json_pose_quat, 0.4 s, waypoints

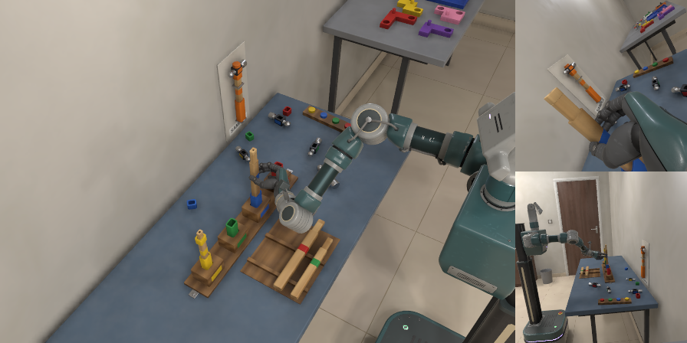R 679 13 203, 97 3 -23, 4 -100 2, 20, tips 14 28 124, 23 64 124, 4 63 125, -10 43 56, -22 42 51. Base. Camera 96 801 1304, 39 -54 -74, -83 -55 -4
{"arm": {"position": [0.679, 0.013, 0.203], "rotation": [0.002, -0.783, -0.023, -0.622], "gripper": 0.020, "thumb": [0.014, 0.028, 0.124], "index": [0.023, 0.064, 0.124], "middle": [0.004, 0.063, 0.125], "ring": [-0.010, 0.043, 0.056], "little": [-0.022, 0.042, 0.051]}, "base": [0.000, 0.000, 0.000]}

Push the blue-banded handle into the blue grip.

{"arm": {"position": [0.679, 0.014, 0.168], "rotation": [0.002, -0.783, -0.024, -0.622], "gripper": 0.006, "thumb": [0.020, 0.071, 0.102], "index": [0.021, 0.043, 0.117], "middle": [0.005, 0.040, 0.113], "ring": [-0.010, 0.043, 0.055]}}
